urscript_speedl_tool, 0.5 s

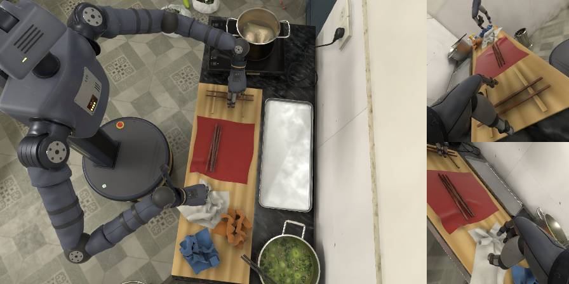R -53 1155 161, 0 100 0, 97 0 24, 28, tips 15 16 124, 15 77 125, 7 43 74, -10 41 66, -22 39 60. L 95 1211 618, 0 100 -5, 9 5 99, 96, tips 15 12 123, 24 -105 124, 6 -105 125, -10 -40 66, -21 -39 60. Base. Camera 2007, 1 95 31, 100 -1 0

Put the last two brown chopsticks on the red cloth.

speedl(in_tool([0.000, 0.000, 0.000, 0.00, 0.00, 0.00]), a=5) # right
rq_move(180) # right
set_thumb([0.000, 0.000, 0.000]) # right
set_index([0.000, 0.000, 0.000]) # right
set_middle([0.000, 0.000, 0.000]) # right
set_ring([0.000, 0.000, 0.000]) # right
set_little([0.000, 0.000, 0.000]) # right
speedl(in_tool([0.000, 0.000, 0.000, 0.00, 0.00, 0.00]), a=5) # left
rq_move(79) # left
set_thumb([-0.001, -0.043, 0.002]) # left
set_index([-0.001, 0.037, 0.003]) # left
set_middle([0.000, 0.039, 0.000]) # left
set_ring([0.000, 0.000, 0.000]) # left
set_little([0.000, 0.000, 0.000]) # left
set_base([0.000, 0.000, 0.000])
